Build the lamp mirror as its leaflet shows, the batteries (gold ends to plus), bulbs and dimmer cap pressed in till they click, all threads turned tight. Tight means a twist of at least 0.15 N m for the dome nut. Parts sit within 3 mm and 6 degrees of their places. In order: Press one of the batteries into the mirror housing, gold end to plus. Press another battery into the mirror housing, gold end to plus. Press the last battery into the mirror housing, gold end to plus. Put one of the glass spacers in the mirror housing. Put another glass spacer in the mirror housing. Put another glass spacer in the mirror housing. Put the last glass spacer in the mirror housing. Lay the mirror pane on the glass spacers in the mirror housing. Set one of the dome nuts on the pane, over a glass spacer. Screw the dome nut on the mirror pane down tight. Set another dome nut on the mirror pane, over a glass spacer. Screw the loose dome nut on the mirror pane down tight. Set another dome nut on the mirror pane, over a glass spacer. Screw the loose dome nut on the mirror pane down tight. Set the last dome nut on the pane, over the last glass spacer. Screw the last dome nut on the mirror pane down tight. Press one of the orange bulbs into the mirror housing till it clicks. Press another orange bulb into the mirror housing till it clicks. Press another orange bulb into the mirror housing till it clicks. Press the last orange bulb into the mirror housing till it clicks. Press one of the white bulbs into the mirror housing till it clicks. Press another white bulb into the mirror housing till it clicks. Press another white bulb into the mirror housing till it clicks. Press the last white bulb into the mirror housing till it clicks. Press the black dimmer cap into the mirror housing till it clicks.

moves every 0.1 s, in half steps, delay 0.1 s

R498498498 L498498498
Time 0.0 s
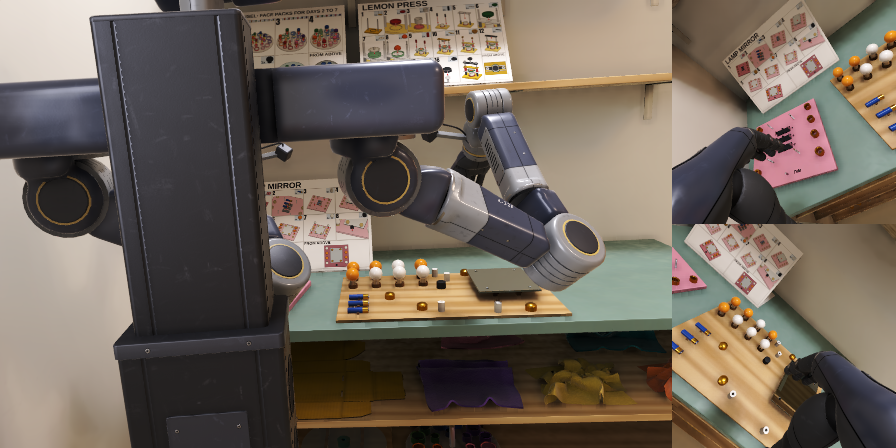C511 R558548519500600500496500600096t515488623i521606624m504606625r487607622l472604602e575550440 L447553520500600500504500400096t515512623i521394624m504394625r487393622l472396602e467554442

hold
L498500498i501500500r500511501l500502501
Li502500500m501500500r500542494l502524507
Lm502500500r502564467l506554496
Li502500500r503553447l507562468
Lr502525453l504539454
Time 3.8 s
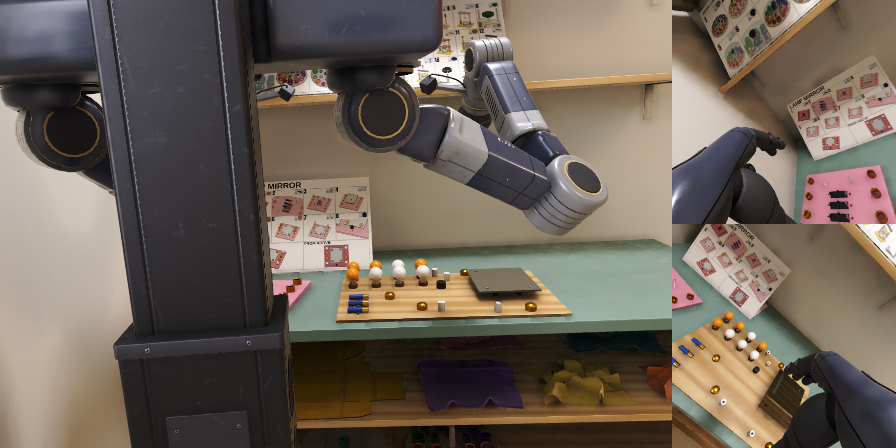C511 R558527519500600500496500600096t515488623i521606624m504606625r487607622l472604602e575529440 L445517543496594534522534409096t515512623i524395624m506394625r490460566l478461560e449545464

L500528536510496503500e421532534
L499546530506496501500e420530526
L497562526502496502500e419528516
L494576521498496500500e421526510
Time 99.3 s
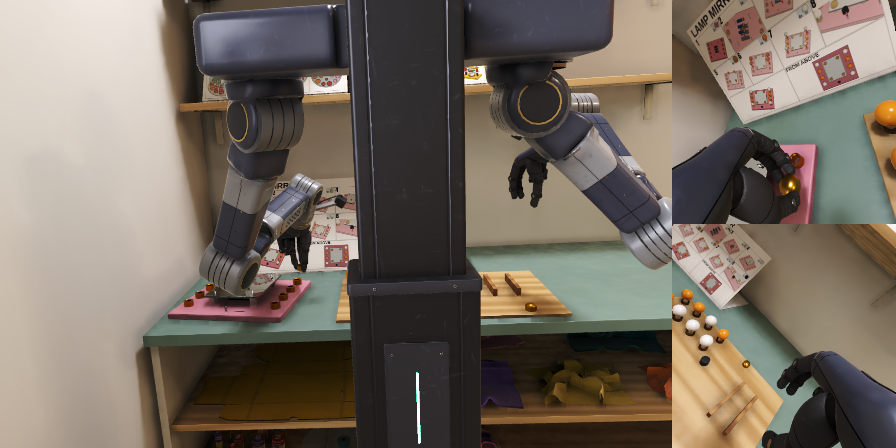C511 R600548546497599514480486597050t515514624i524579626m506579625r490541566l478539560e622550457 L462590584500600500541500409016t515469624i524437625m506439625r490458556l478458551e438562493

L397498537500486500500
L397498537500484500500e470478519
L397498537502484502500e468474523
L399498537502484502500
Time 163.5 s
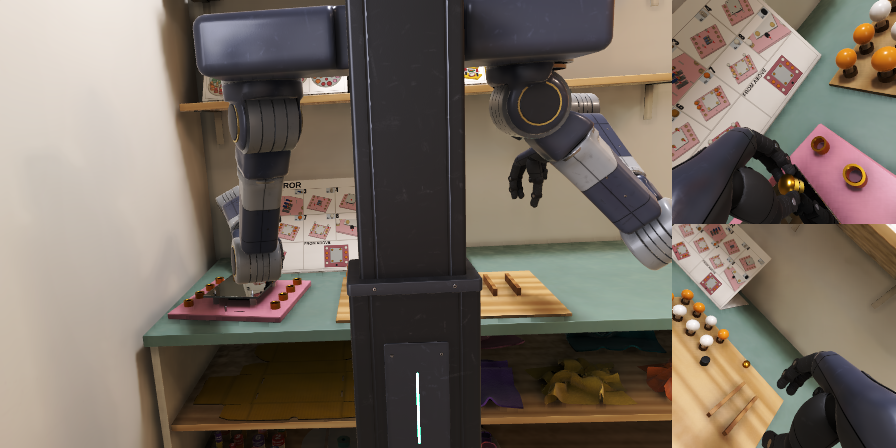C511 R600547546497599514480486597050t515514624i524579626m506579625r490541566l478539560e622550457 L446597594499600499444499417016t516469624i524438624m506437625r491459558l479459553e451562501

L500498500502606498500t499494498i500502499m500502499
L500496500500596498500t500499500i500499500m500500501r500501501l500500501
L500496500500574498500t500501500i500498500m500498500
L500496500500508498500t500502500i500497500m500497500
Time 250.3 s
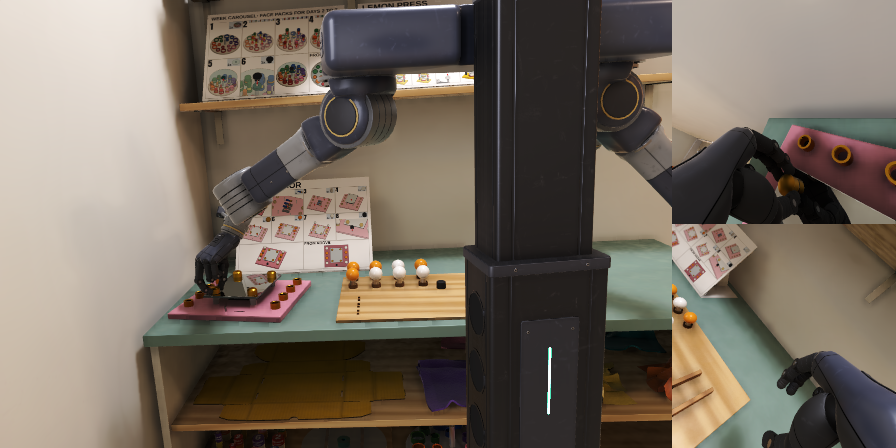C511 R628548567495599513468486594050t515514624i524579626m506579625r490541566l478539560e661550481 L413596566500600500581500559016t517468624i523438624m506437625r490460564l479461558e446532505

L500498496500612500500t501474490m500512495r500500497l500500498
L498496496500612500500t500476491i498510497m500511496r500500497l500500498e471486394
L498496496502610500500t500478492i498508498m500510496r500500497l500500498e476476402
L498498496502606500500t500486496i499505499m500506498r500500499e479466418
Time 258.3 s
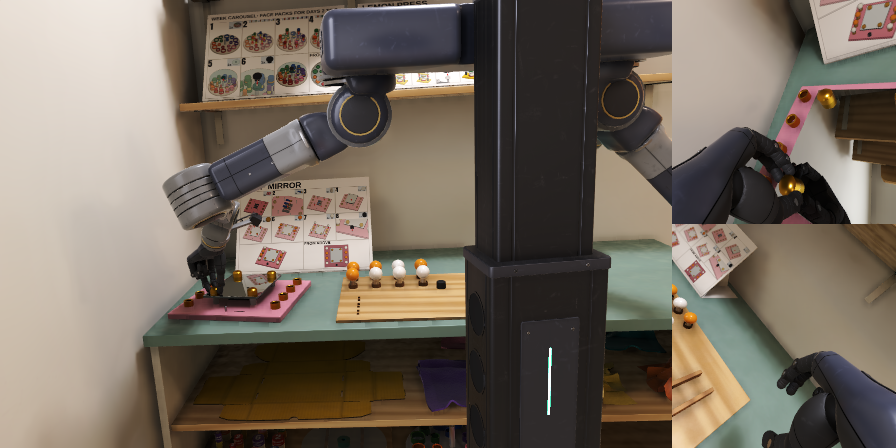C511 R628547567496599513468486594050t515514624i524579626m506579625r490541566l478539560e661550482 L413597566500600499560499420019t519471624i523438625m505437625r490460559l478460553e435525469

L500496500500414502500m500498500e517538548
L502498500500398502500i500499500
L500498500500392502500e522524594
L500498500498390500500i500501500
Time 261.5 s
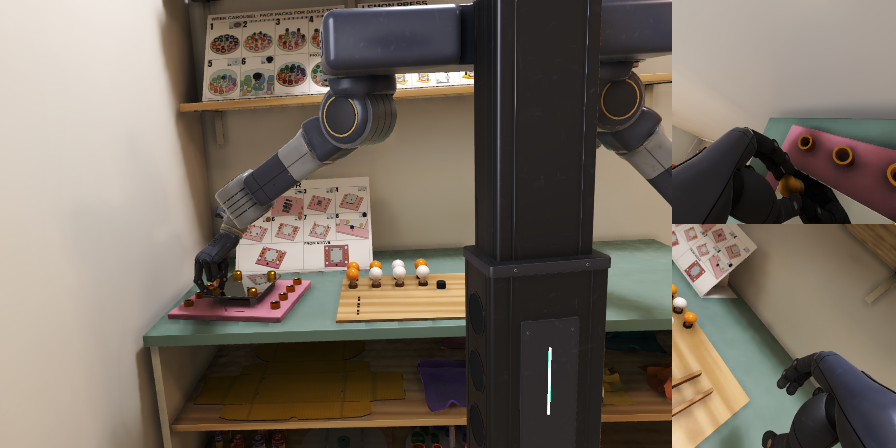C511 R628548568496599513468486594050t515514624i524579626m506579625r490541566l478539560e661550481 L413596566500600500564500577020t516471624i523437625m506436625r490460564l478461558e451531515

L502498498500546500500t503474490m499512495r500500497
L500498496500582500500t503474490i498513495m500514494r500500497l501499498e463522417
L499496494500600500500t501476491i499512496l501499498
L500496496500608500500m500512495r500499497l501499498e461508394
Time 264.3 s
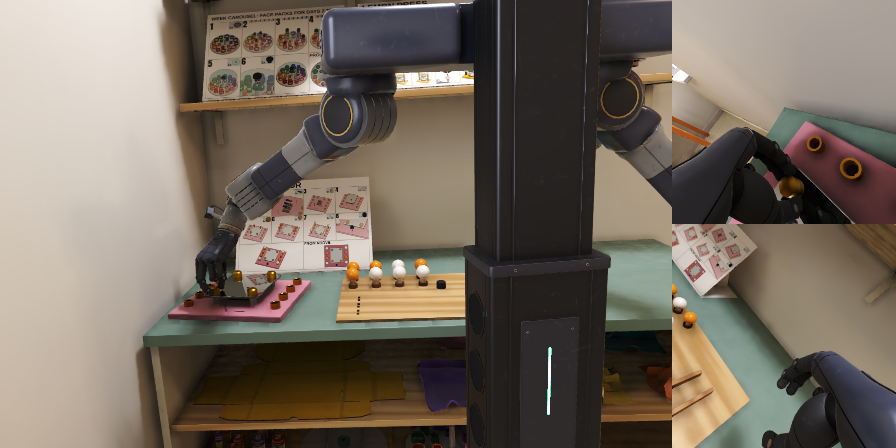C511 R628548568496599513468486594050t515514624i524579626m506579625r490541566l478539560e661550481 L413596566500600500560500580023t516474625i524437626m507435626r490460566l479461560e451532514

L502500496500598500500t501482494i499508497m500508496r500500497l501500497e462518403
L502498498500608500500t500481494i499509497m500508497r500500497
L502496498500610500500t498482494l501499497e467500393
L500496498500610500500t497483494i498508497r500500497
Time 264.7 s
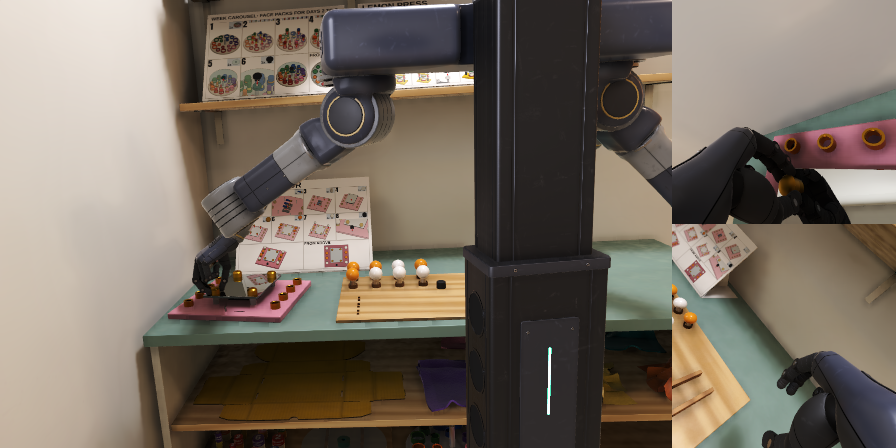C511 R628547567495599513468486594050t515514624i524579626m506579625r490541566l478539560e661550481 L413597566500600500598500522016t518469624i524440625m506438624r490460562l479461557e443536494

L500496498502612500500t497484495m500506498r500500497l500500498e477480400
L500496498502608500500t497491498i499505499m500503499r500500499l500500499
L500496496502596500500t498499500i501501500m500501500r500500501l500500501e479460438
L500496496502582500500t497503500i501499500m500499500
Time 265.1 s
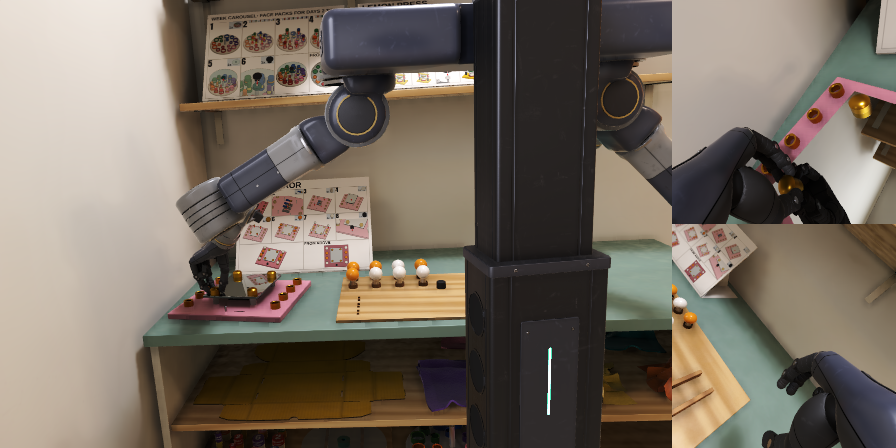C511 R628547567496599513468486594050t515514624i524579626m506579625r490541566l478539560e661550481 L413597566501600499583499444015t521468624i523439625m506438625r491460559l479460554e438532473

L498498496500528502500t497505500i500497500m500498499
L498498498502462502500t498504500i500497500
L498498500502422500500e516534539
L498496500500402500500t499500500i500499500
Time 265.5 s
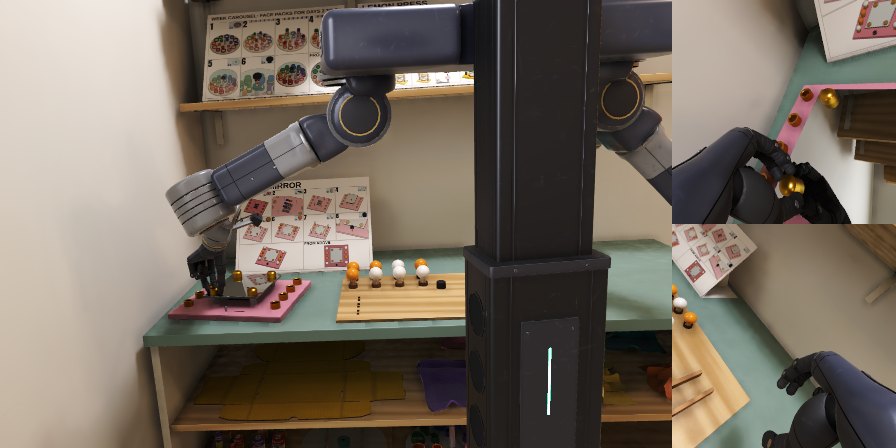C511 R628547567496599513468486594050t515514624i524579626m506579625r490541566l478539560e661550482 L413597566501600500575500434022t519473624i524436625m506435624r491460561l479460555e438531472

L498496498500410502500t496496500i499502500m501503501r499500505l500501504
L502498498500446502500e509510547
L500500498500480500500t497500501
Lt500493498i500503499m500502498r500500501
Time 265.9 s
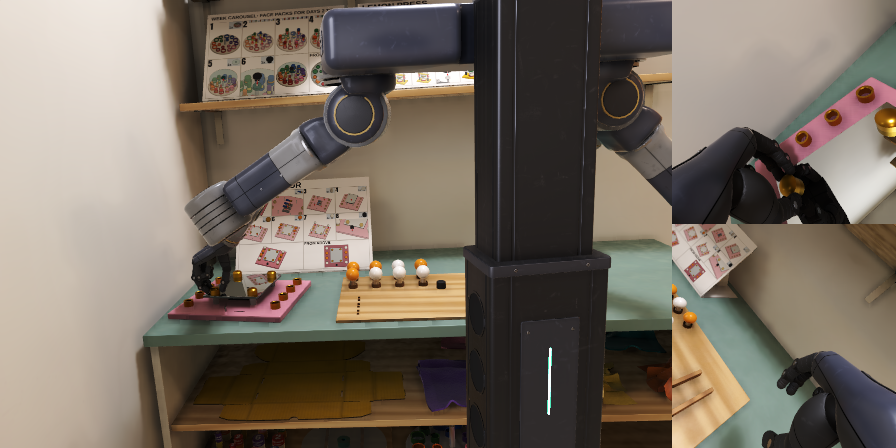C511 R628548568495599513468486594050t515514624i524579626m506579625r490541566l478539560e661550481 L413596566500600501598500479020t516471624i524437625m506436625r490460564l479461558e440535481

Lt502482494i499508497m499507496r500499497l500499498
Lt503473490i498511496m499510495r500500497l501500497
Lt503474490i498512496m499511495r500500497
Lt503473490i498513496m499512496r500500497l501499498
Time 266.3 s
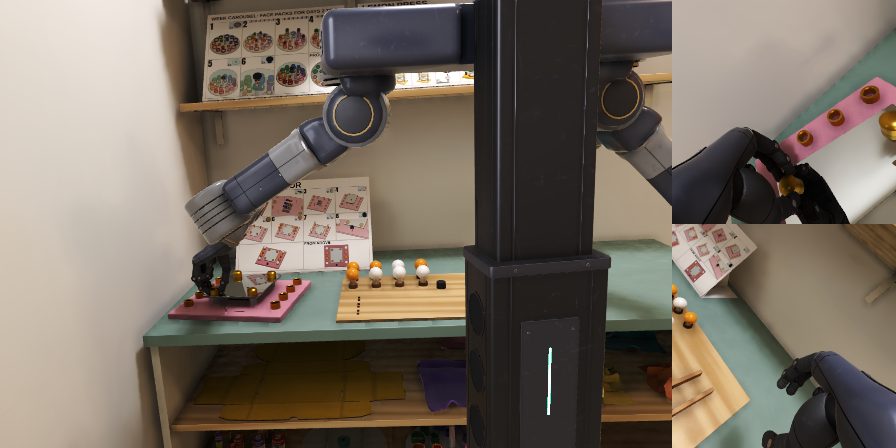C511 R628547567495599513468486594050t515514624i524579626m506579625r490541566l478539560e661550481 L413597566501600500598500481017t516469624i523439625m506437624r490459563l479461558e440535482

L498496498500524500500m500512495l501499498
L500496498500556500500t503473489r500500497l500500498
L500496498500572502500r500499497l500500498e486480445
L500496498500576500500
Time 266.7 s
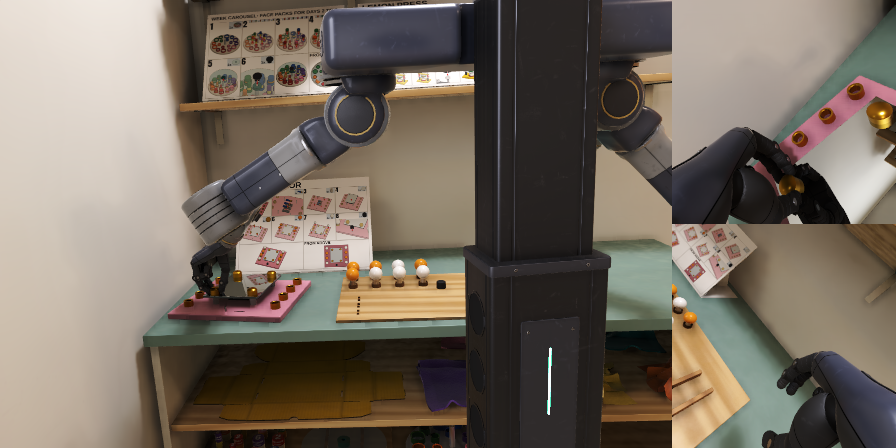C511 R628548568495599513468486594050t515514624i524579626m506579625r490541566l478539560e661550481 L413597566501600500593499462016t519469624i523439625m506439624r490459560l479460555e439534477

L502496500500574500500t496473489i498514495m499508496r500499497l500499498e482464462
L504498502502570500500
L502496500502546500500t490475490r500499498l500499498
L502496502502518500500
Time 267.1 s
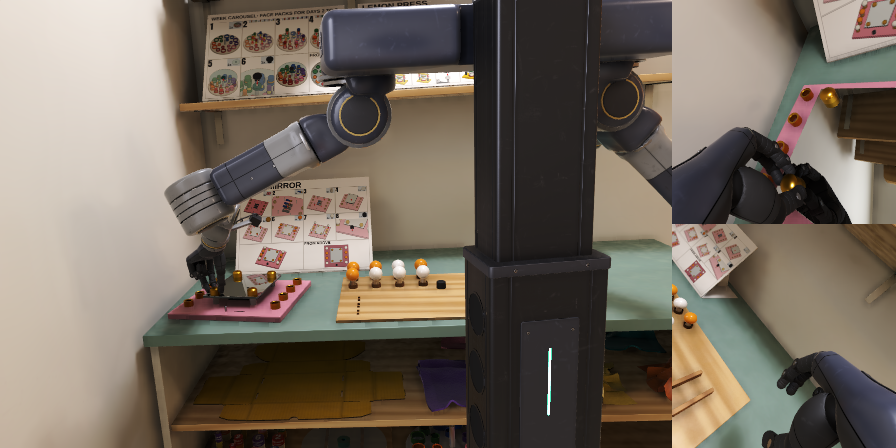C511 R628547567495599513468486594050t515514624i524579626m506579625r490541566l478539560e661550482 L413597566500600499559500419013t526467623i523438625m505441624r490459557l478459553e436527468

Lt488476490i498515494l500499499
hold
L502498498500500500500t486475489r500499499
hold
Lt485475489m502506497
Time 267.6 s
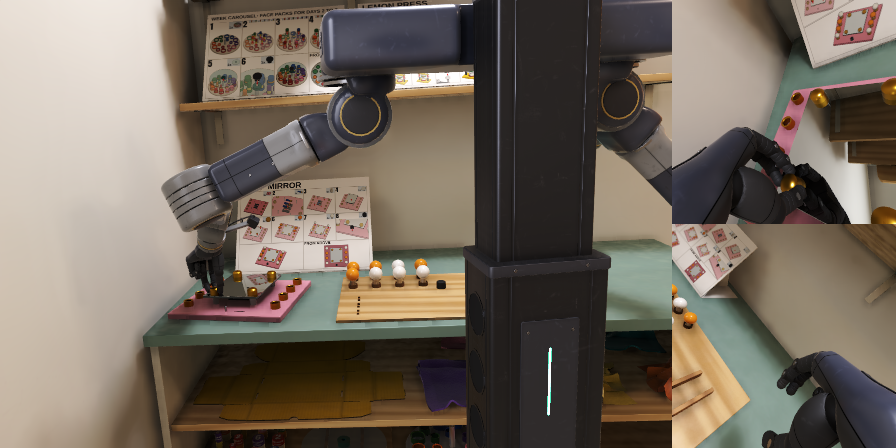C511 R628547567496599513468486594050t515514624i524579626m506579625r490541566l478539560e661550482 L413597566500600500553500415013t525467623i523438625m504441623r490458556l478458551e435526467

hold
L502498498500500500500t484475489
hold
Lt483475489i498514495
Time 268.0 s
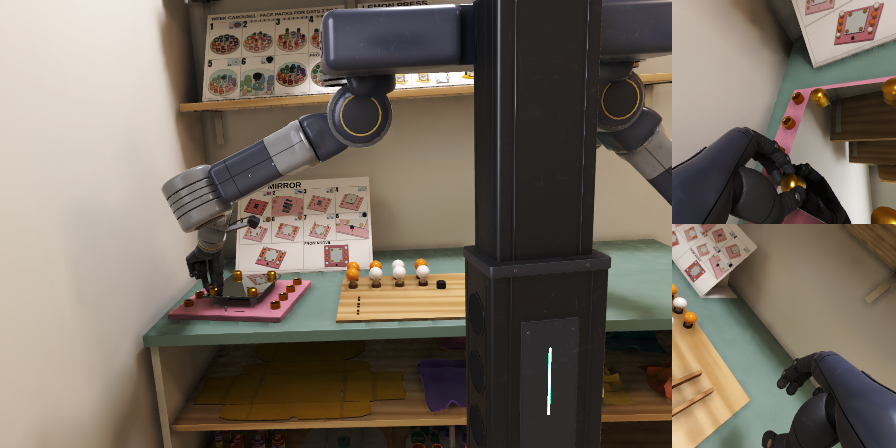C511 R628547567496599513468486594050t515514624i524579626m506579625r490541566l478539560e661550482 L413597565499600500554501416013t524467623i524438625m505441623r490457556l478458551e436526467

hold
hold
L502496502500506498500t494485495i499508498m500504499
L502494504500510498500t500499500i500501500m500501500
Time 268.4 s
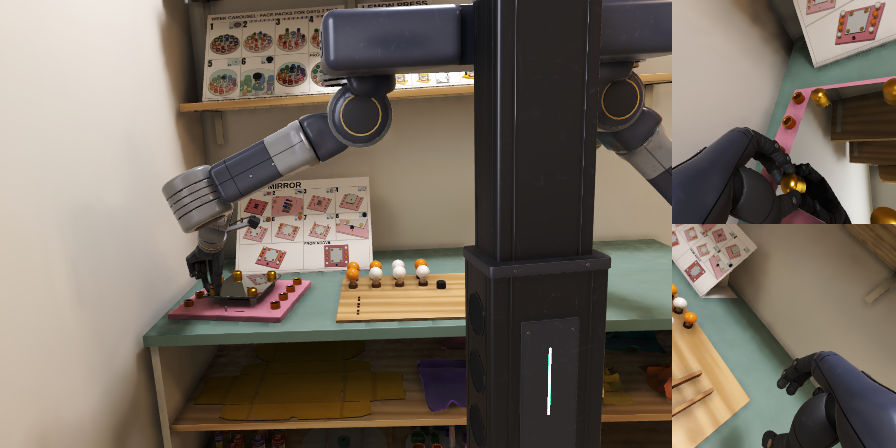C511 R628547567496599513468486594050t515514624i524579626m506579625r490541566l478539560e661550482 L413597565499600500554501416015t517469624i524438625m505440624r490457556l478458551e436526467

L502494502500506500500t501501500i500498500m500499500
L504496502500494500500t501502500i499497500m500497500
L504498500500464498500t500502499i500496500m500496500
L504498500500434500500i500498500
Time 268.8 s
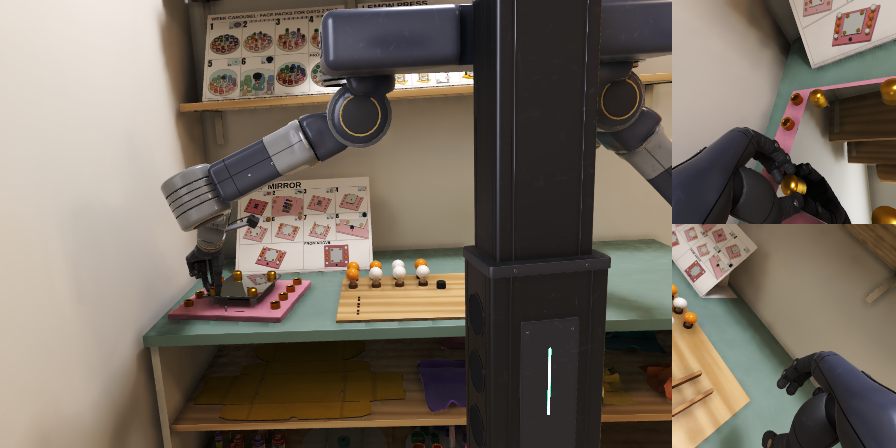C511 R628547567496599513468486594050t515514624i524579626m506579625r490541566l478539560e661550482 L413596566500600500556500417021t518473625i524436625m505438624r490457556l478458551e436528468

L502498500500414500500i500499500m500498500e517538546
L500498498500400500500
L498500496498414502500t497497501i500504500m501498501r500503511l501503509
L500500496498454502500i500504500e509508543
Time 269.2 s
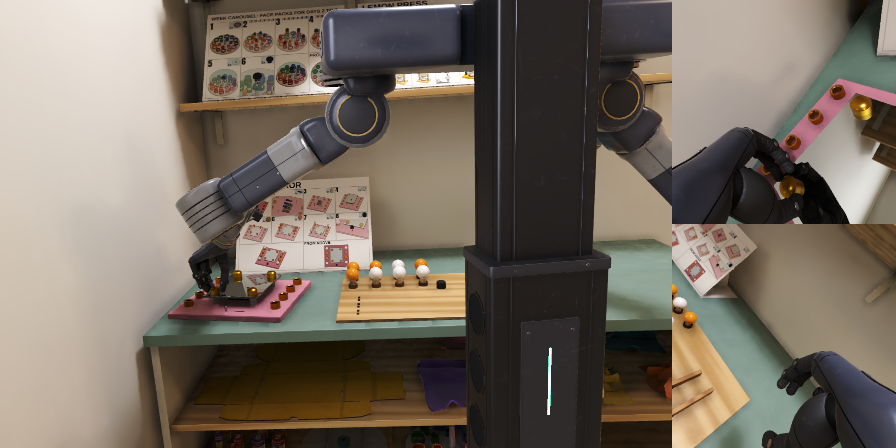C511 R628547567496599513468486594050t515514624i524579626m506579625r490541566l478539560e661550482 L413596566501600501592499461024t518473624i524434625m505435624r490457556l478458551e439534477

L500498496500484502500m501498501l501502507
L500498496t499497499m500501500r500500502
Lt500489497i499504499m500505499r500499498l500499498
Lt500489496i499505498m500506498r500500497l501500497
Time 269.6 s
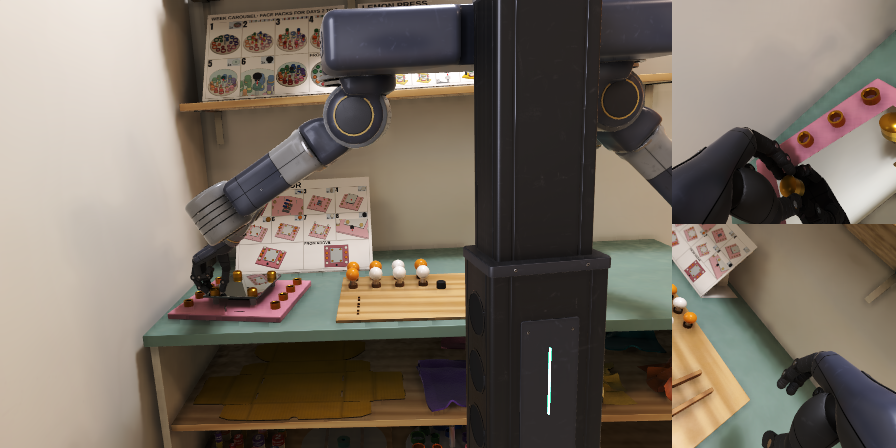C511 R628547567496599513468486594050t515514624i524579626m506579625r490541566l478539560e661550481 L413596566500600501598500481021t516471625i524437625m506434625r490460566l479461560e440535482

Lt500489497r500500497l501500497
Lt500486496i499507498m500505498r500500497l501500497
L500498496500516500500t500483495i499508498m500507498r500500497
L500498496500548500500t501480493i498509497m500508497r500500497l500500498
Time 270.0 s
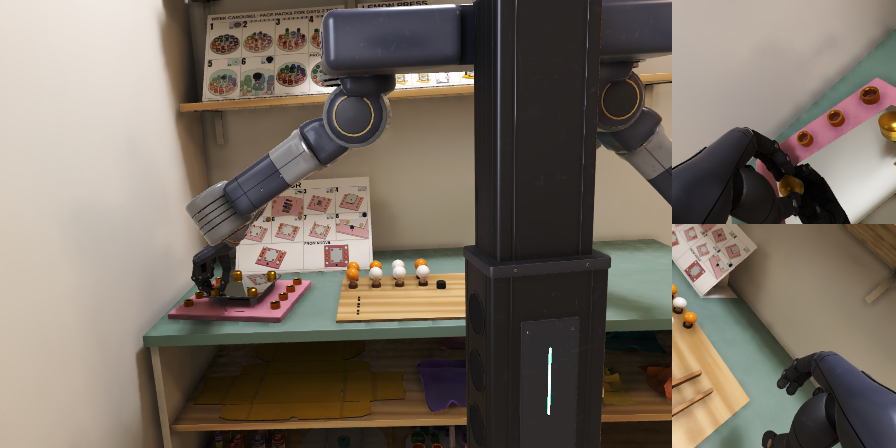C511 R628548568495599513468486594050t515514624i524579626m506579625r490541566l478539560e661550482 L413596566500600500598500481018t516470624i524439625m506436624r490460562l479461556e440535482

L498496496500568500500t501478491i498510496m500509496r500500497l500500498e484480447
L498496498500574500500t500475490i498512496m499509496l500500498
L500496498500574500500t497474490i498513495m499509496r500499497l500499498
L502496500502574500500t494475490i498514495l500499498e483458468
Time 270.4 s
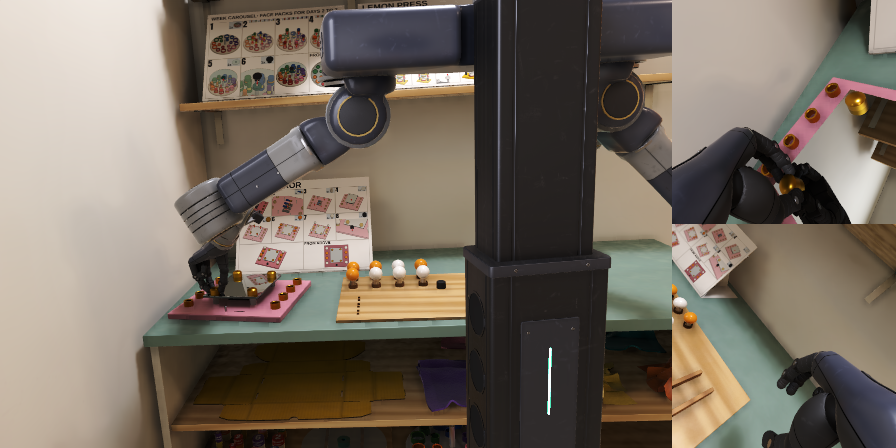C511 R628547567495599513468486594050t515514624i524579626m506579625r490541566l478539560e661550482 L413597566500600499581500441015t522468623i523438625m506439624r491460559l479461554e438532472

L500496498502556500500t492477491
L498496498502526500500t490478491r499499499l500499499
hold
Lt489479491i499510496m501510495r499499499l500499499
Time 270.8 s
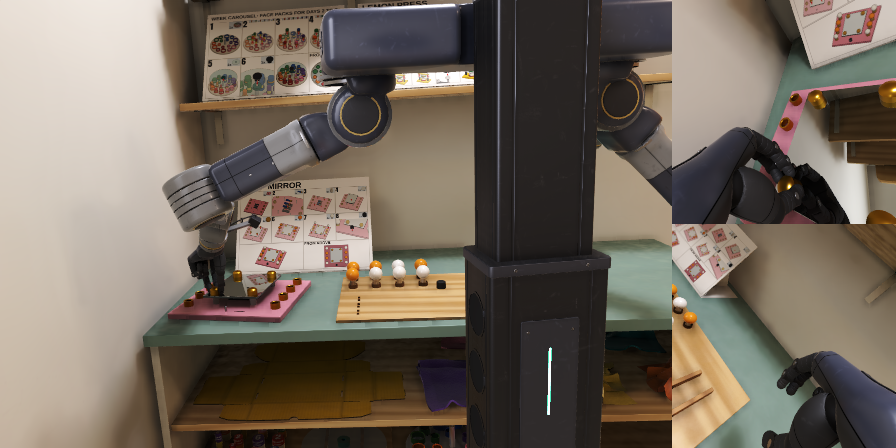C511 R628548568496599513468486594050t515514624i524579626m506579625r490541566l478539560e661550481 L414597566500600500553500415011t523465623i523441624m505438624r490459557l479460552e435526468

hold
L496496496t494489496i499505498m501505498
L500500500t501500500i499500500m499500500l500500501
L502500502t500502500i499498500m499499500r500500501
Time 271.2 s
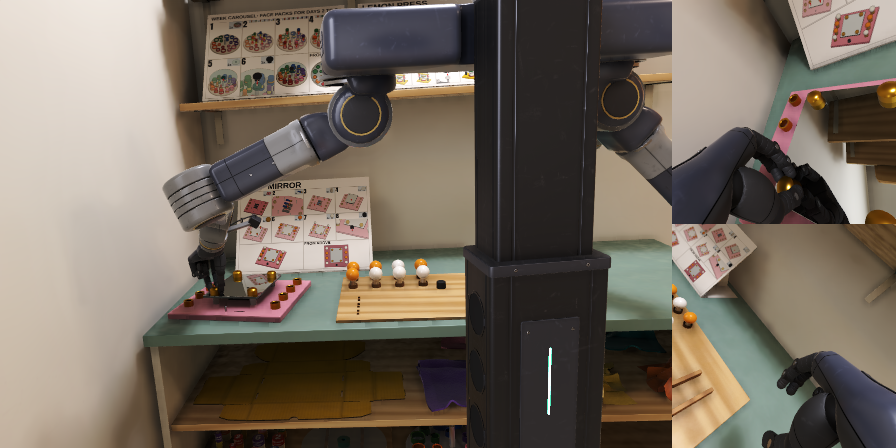C511 R628547567495599513468486594050t515514624i524579626m506579625r490541566l478539560e661550481 L414597566500600500553500415012t523466623i523442624m506438624r490458556l478459551e436526468

L502498500t500503500i500497500m499497500
L502494500t499503500i500496500m500496500
L500490498t497507500i500493500m500494500r500500502l501501502
L506476499t495511501i501490501m501491501r500500503l501502503
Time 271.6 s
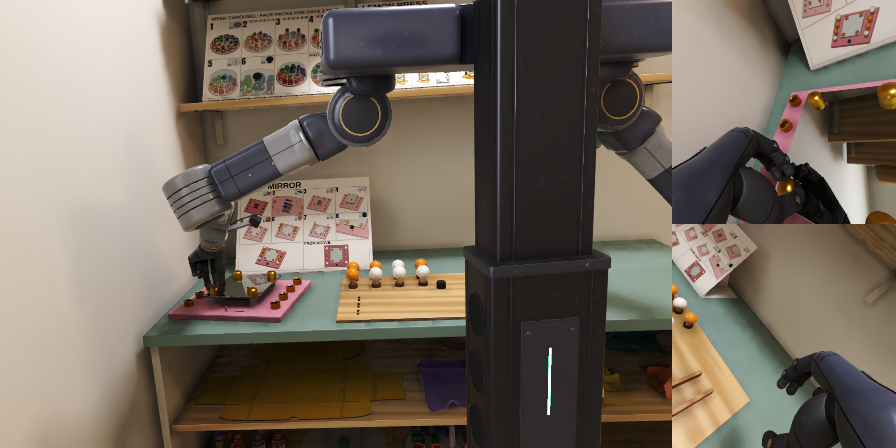C511 R628547567496599513468486594050t515514624i524579626m506579625r490541566l478539560e661550482 L414596567500600500553500415019t523469623i523438624m505434624r490458557l478459552e435526468

L516452502t494511501i501489501r500501504l500500503
L541444508500498500500t495508501m501495501r500500504l500501504
L572456515500496500500r500500504l500501504e495490513
L593474520500494500500i500498500m501499500e499502524
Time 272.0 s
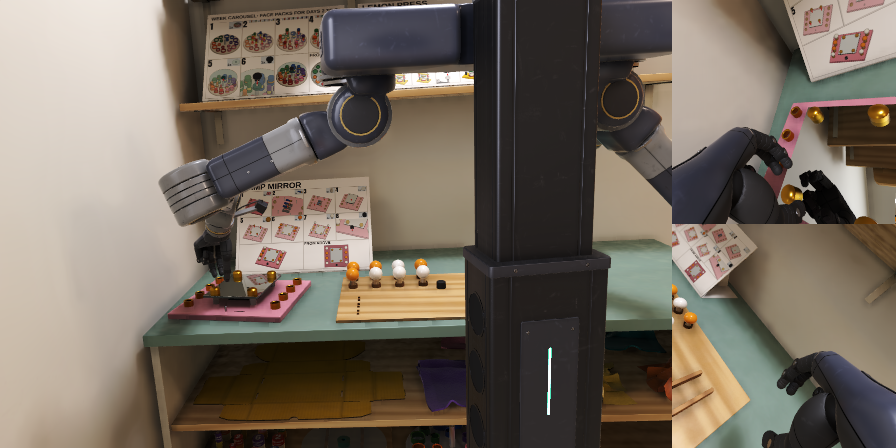C511 R628547567496599513468486594050t515514624i524579626m506579625r490541566l478539560e661550482 L420587568500600500554500416040t517481624i524426625m506426625r490459562l478460556e435524467

L601488522500494500500t499501500r500500502l501501502e504516534
L603496521500494500500t499500500r500500502e508524541
L601498522m500499500l501500501e511524549
L601498522500496500500r500501501e514524557
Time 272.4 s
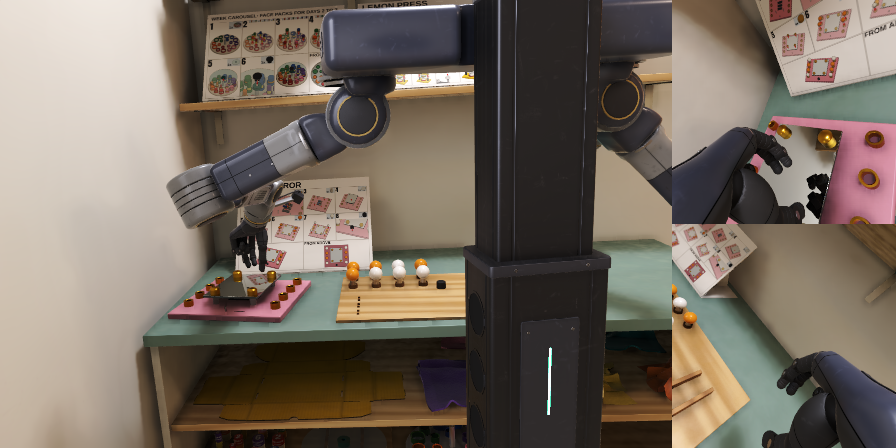C511 R628547567495599513468486594050t515514624i524579626m506579625r490541566l478539560e661550482 L442585573500600500557501418042t516482624i524425625m506425625r490459565l479461559e435526474

L601500522500494498500r500501501e519522564
L603500521500494498500e523522570
L601500522500494500500e528520574
L601498522500496500500e532518577
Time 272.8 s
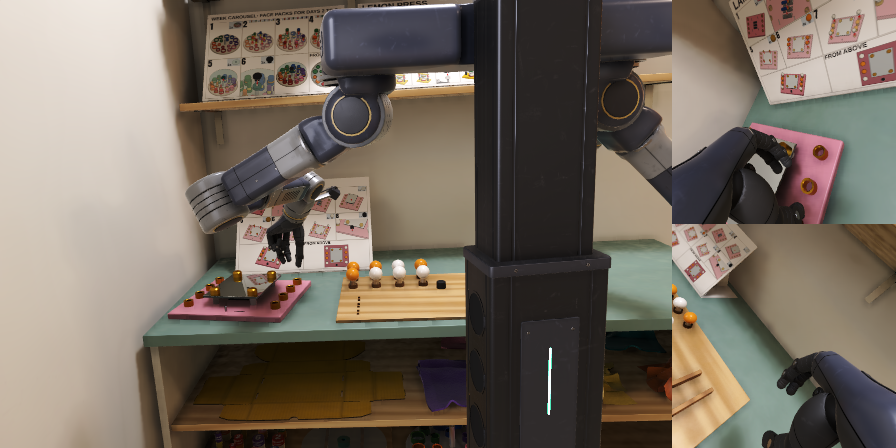C511 R628547567496599513468486594050t515514624i524579626m506579625r490541566l478539560e661550482 L464585579500600500561500421042t515482624i524425625m506424625r490460566l479461559e439531487

L601498522500496500500e539516580
L601500522500494500500e547516582
L601500522500494500500e553514581
L590498519500496500500e552508571
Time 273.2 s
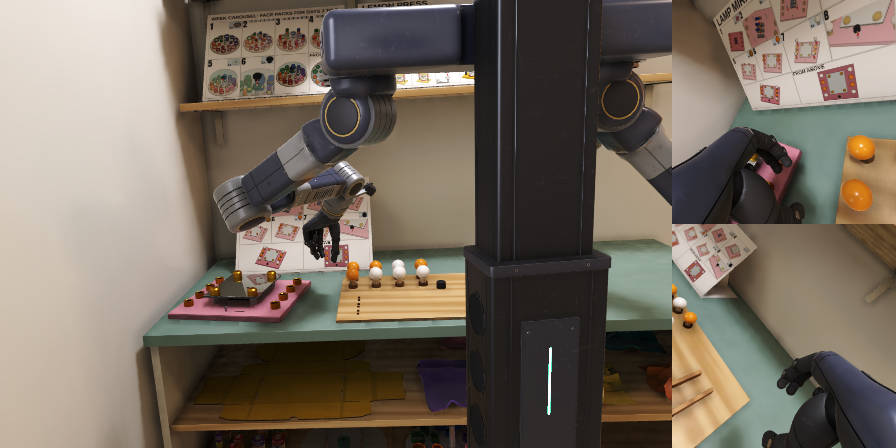C511 R628547567495599513468486594050t515514624i524579626m506579625r490541566l478539560e661550482 L487585584500600500564500423042t515482624i524425625m506424625r490460566l479461559e447535504

L572498515
L547500509
L520500502
hold
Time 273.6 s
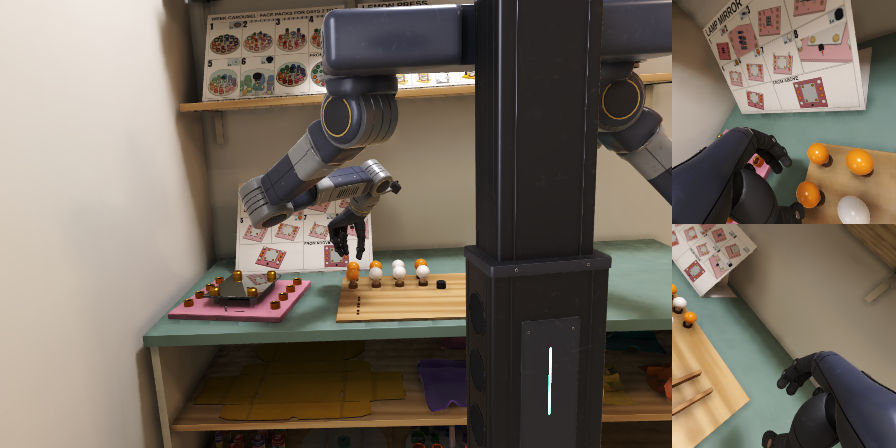C511 R628548568495599513468486594050t515514624i524579626m506579625r490541566l478539560e661550482 L501585587500600500565500424042t515482624i524425625m506424625r490460566l479461559e457537516

hold
hold
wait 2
L498500496
hold
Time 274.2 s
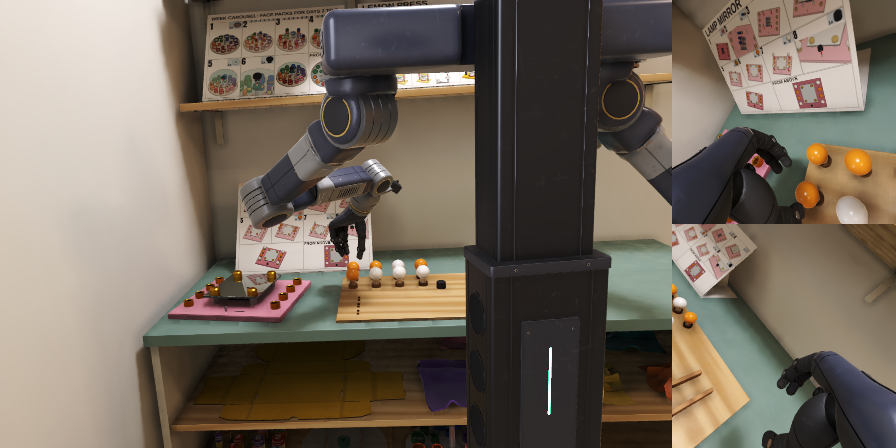C511 R628548567495599513468486594050t515514624i524579626m506579625r490541566l478539560e661550482 L501585587500600500565500424042t515482624i524425625m506424625r490460566l479461559e457537516

hold
hold
L498518498
L498538496
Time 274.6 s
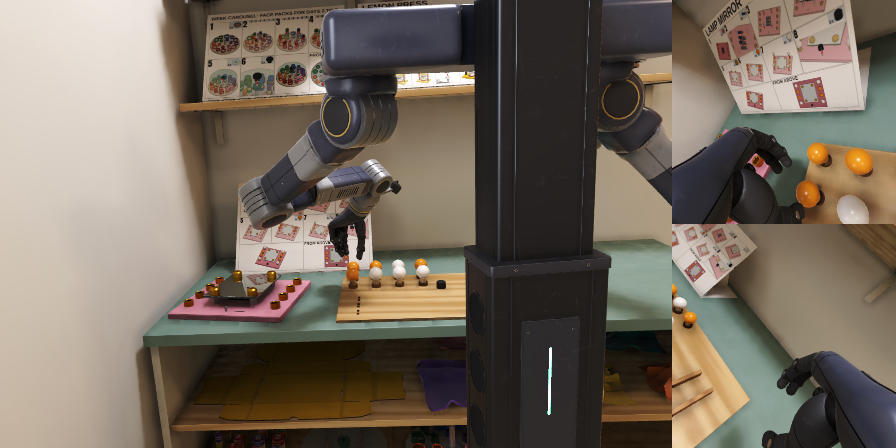C511 R628548567495599513468486594050t515514624i524579626m506579625r490541566l478539560e661550482 L500585587500600500565500424042t515482624i524425625m506424625r490460566l479461559e457537516

L498544496500498500500
L498544496t500496500i500503500m500504500e506510495
L500534498t500495500i500504500m500505500
L500522498t500495500i500504500m500505500
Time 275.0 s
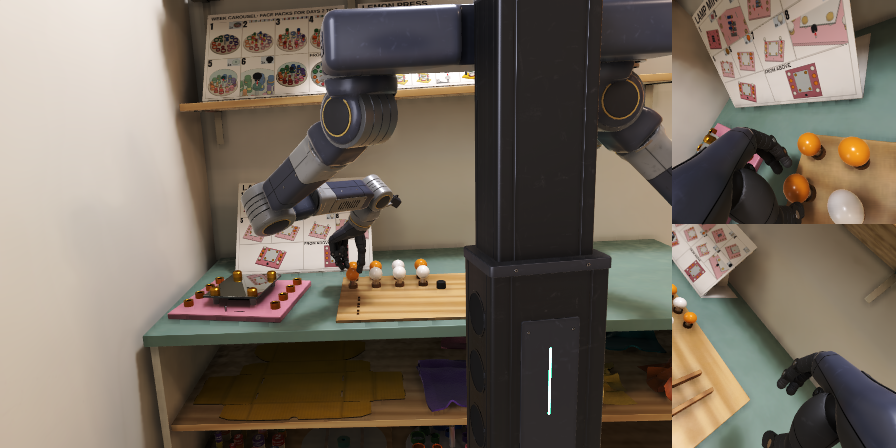C511 R628547567495599513468486594050t515514624i524579626m506579625r490541566l478539560e661550482 L500595587500600500566500425039t515480624i524426625m506426625r490460566l479461559e458540514

L500510498t500496500i500504500m500505500
Lt500496500i500504500m500505500
Lt500496500i500504500m500505500
Lt500501500i500504500m500499500
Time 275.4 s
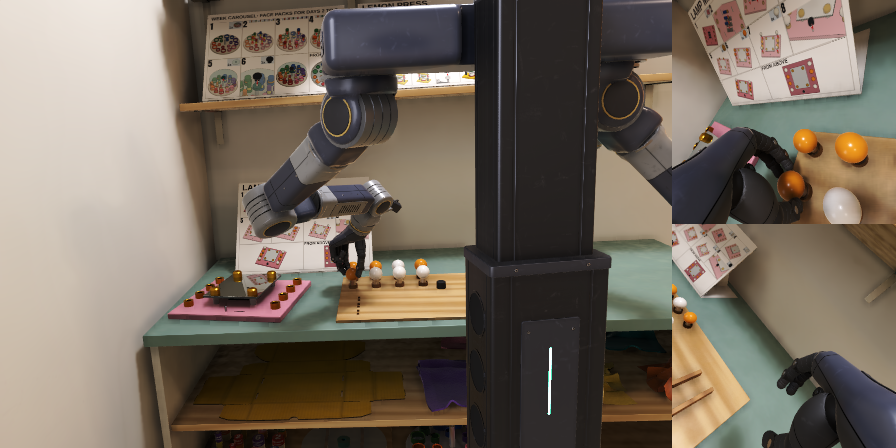C511 R628548567495599513468486594050t515514624i524579626m506579625r490541566l478539560e661550482 L500597587500600500566500425030t515476625i524431625m506431626r490460566l479461559e459541514

Lt500492498i500502499m500503498
Lt501478494i499508498m500509496r500500497l500500498
L500498498t503468488i498512496m499515494
L500494498t502475492i498511497m499512496r500500497l501500497
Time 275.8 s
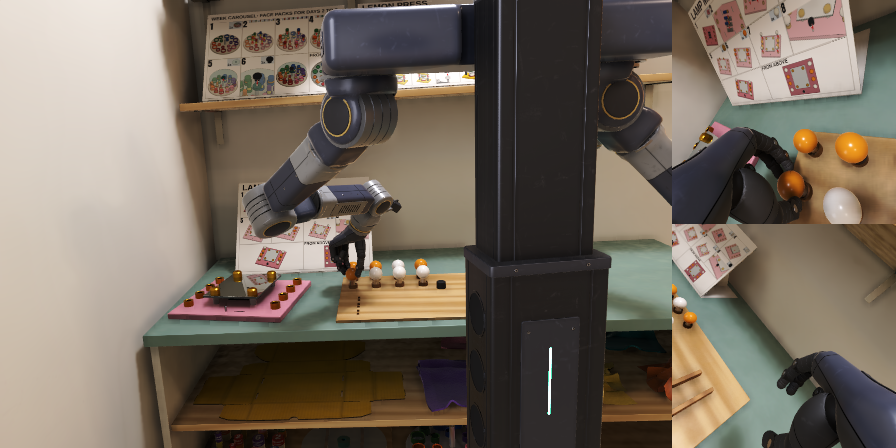C511 R628548567495599513468486594050t515514624i524579626m506579625r490541566l478539560e661550482 L500597587500600500566500425028t515474624i524432625m506432625r490460565l479461558e458541514

L500482498i498512497m499513496r500500497l501499497
L496470498r500500497
L484454498r500500497l500500498
L465446496500496500500r500500497l500500498
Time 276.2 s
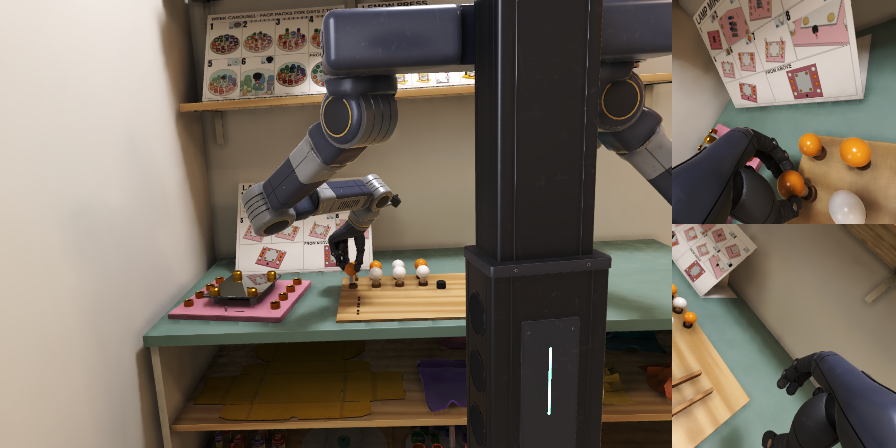C511 R628548567495599513468486594050t515514624i524579626m506579625r490541566l478539560e661550482 L499591587500600500566500425027t515473624i523432625m505432625r490460561l479460555e457539514

L435458493500492500500e463478478
L411476491500490500500t502475492i499513497m500513495r500499497l500499498e456480462
L398490491500490500500i499513496l500499498e459486452
L396496491498490500500t502474491i498514496m500514495e465490449
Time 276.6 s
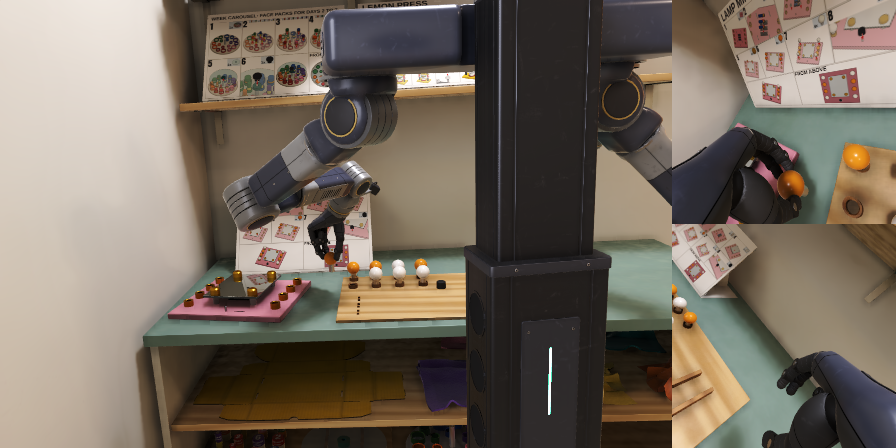C511 R628547567495599513468486594050t515514624i524579626m506579625r490541566l478539560e661550482 L481585585500600500571500429026t515473624i524432625m505432625r490459558l479460552e448535506

L396498491500490500500r500499499l500499499e471490451
L396498491500488500500t502473491l500499499e473490455
L396500491500488500500e478490460
L397500493500488500500r499499499e480490464
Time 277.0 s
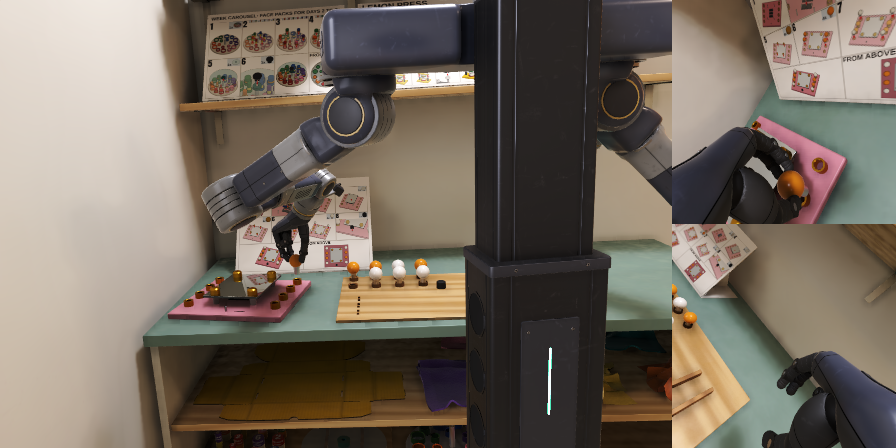C511 R628548567495599513468486594050t515514624i524579626m506579625r490541566l478539560e661550481 L461585584500600500576500435026t515474624i523432625m506433625r490459557l478459551e443534498

L397498493500488502500e483488468
L398498491502490502500e485488471
L398498491502490500500e487488475
L398498491500488500500e490488483
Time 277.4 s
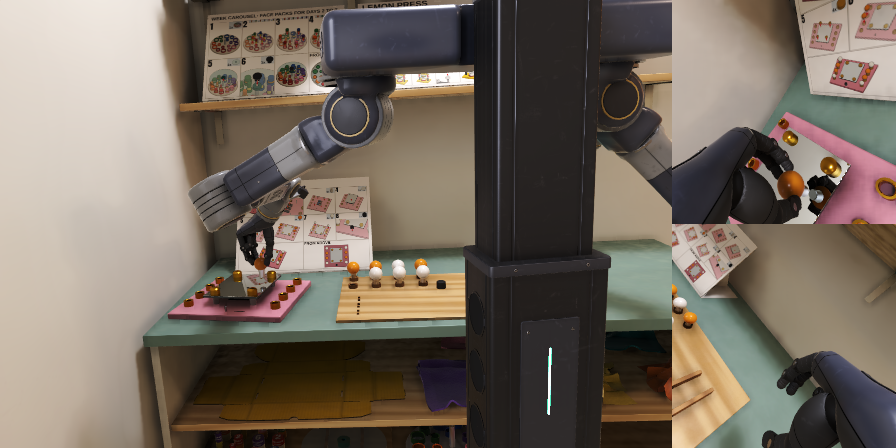C511 R628547567495599513468486594050t515514624i524579626m506579625r490541566l478539560e661550482 L435585582500600500582500442026t515474624i523432625m506433625r490458556l478458551e439530489

L398498491500488500500e491486491
L398498491500488500500e493488495
L396500491500488502500t502472490m500515494r500499500e494488501
L403504492502490502500t503468488i498516495m500516493e494488505
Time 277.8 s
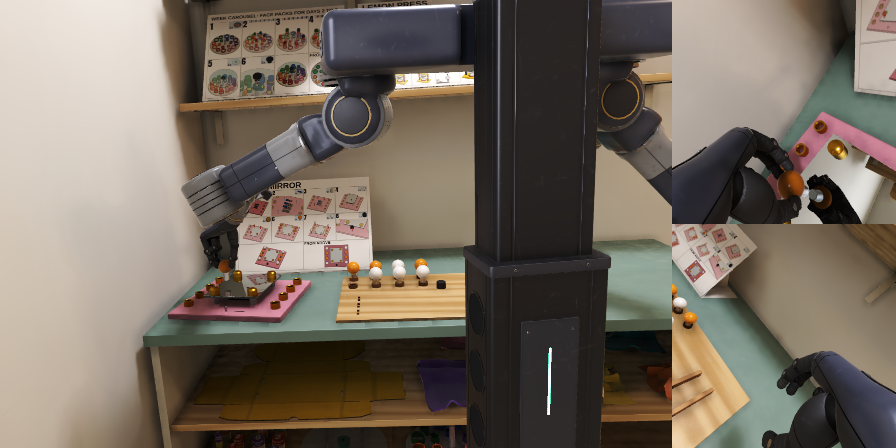C511 R628547567495599513468486594050t515514624i524579626m506579625r490541566l478539560e661550482 L412585580500600499587499450026t515474624i523432625m506433625r490458556l478458551e437528488

L423510492502494502500t503467487i498517495m500517493
L445514494
L474510497500498500500
L494502499
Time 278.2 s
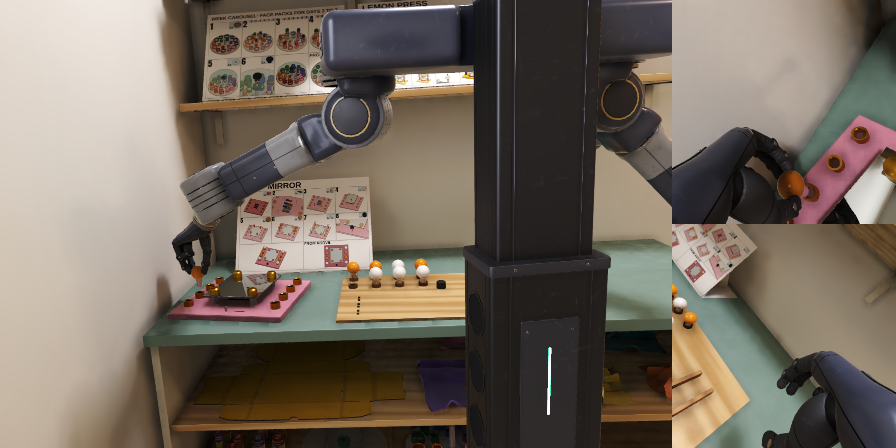C511 R628547567495599513468486594050t515514624i524579626m506579625r490541566l478539560e661550482 L399588579500600500588500452026t515473624i523432625m506433625r490457556l478458551e437527488

L502498498
hold
hold
hold
hold
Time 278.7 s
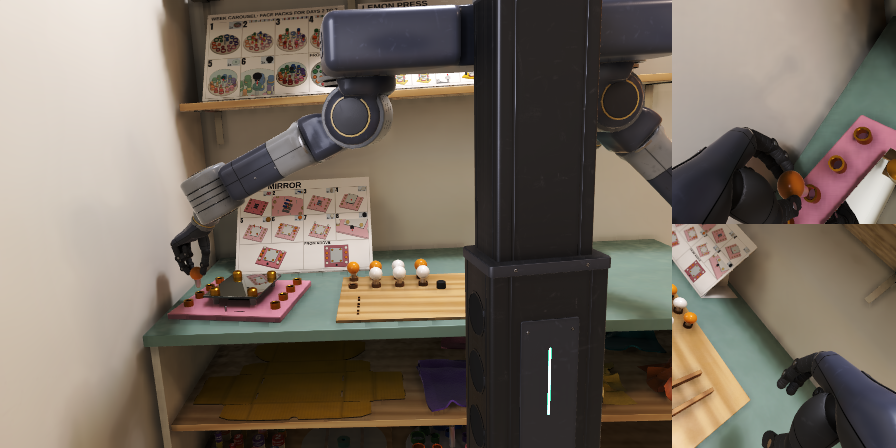C511 R628547567496599513468486594050t515514624i524579626m506579625r490541566l478539560e661550482 L399588579500600500588500453026t515473624i523432625m506433625r490457556l478458551e437527489

hold
L504498498
hold
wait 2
L500510500
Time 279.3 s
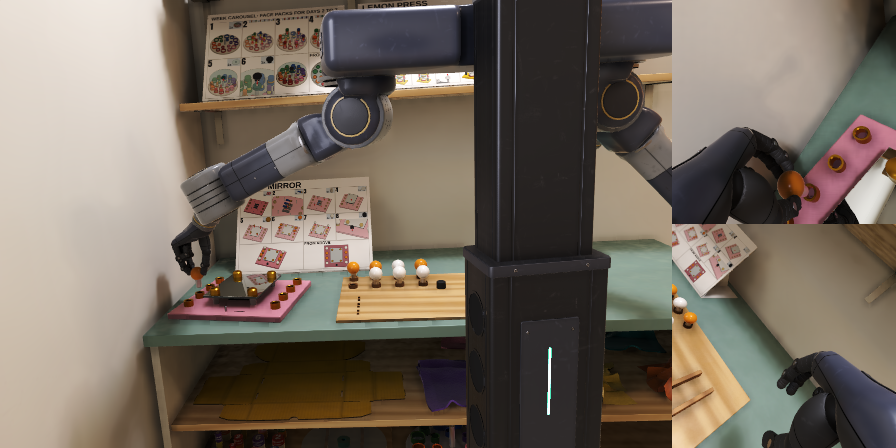C511 R628547567495599513468486594050t515514624i524579626m506579625r490541566l478539560e661550482 L400588579500600500588500453026t515473624i523432625m506433625r490457556l478458551e437527489

L500522500502500502500
L502522500
L502514498
L502510498
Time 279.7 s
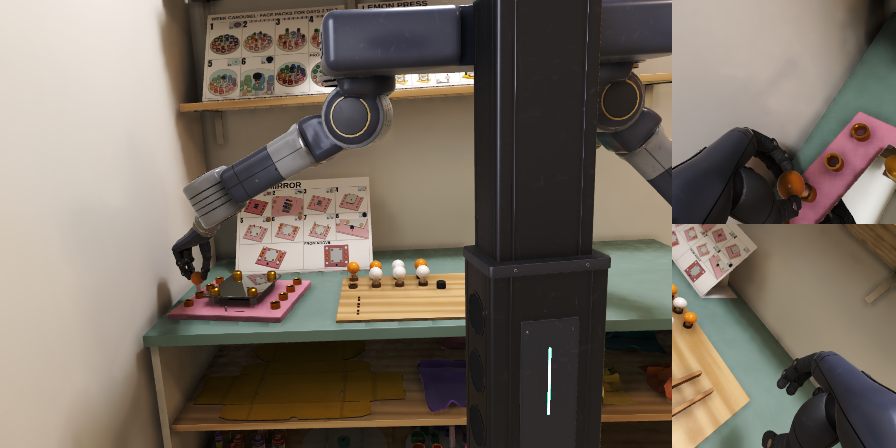C511 R628547567496599513468486594050t515514624i524579626m506579625r490541566l478539560e661550482 L400592579500600501588501453026t515473624i523432625m506433625r490457556l478458551e438529489

L500508498
hold
hold
hold
